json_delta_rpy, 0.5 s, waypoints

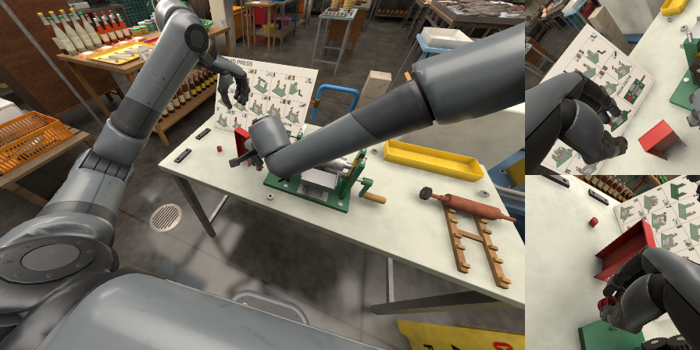R 508 134 888, 8 -11 -99, 81 59 0, 12, tips 17 33 123, 25 61 125, 6 62 124, -13 42 57. L 609 229 1040, 0 0 -100, -82 57 0, 30, tips 17 -24 123, 26 -70 125, 6 -70 125, -15 -69 121. Base. Head 14 50. Camera 125 20 1311, 62 16 -77, 25 -97 0

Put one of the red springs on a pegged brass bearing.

{"right": {"position": {"x": 19.8, "y": -50.7, "z": 95.9}, "rotation": {"roll": -0.2, "pitch": 0.1, "yaw": 20.2}, "grip": 0.00, "thumb": {"thumb_x": 1.0, "thumb_y": 10.5, "thumb_z": -2.9}, "index": {"index_x": 0.0, "index_y": -6.0, "index_z": -2.0}, "middle": {"middle_x": 0.0, "middle_y": -5.0, "middle_z": -2.0}, "ring": {"ring_x": 0.2, "ring_y": 0.0, "ring_z": -0.1}}, "left": {"position": {"x": -0.2, "y": -0.5, "z": 0.2}, "thumb": {"thumb_x": -0.1, "thumb_y": 0.6, "thumb_z": -0.5}, "index": {"index_x": -0.2, "index_y": -0.1, "index_z": 0.0}, "middle": {"middle_x": 0.0, "middle_y": -0.1, "middle_z": 0.0}, "ring": {"ring_x": 0.4, "ring_y": -0.1, "ring_z": 0.0}}}
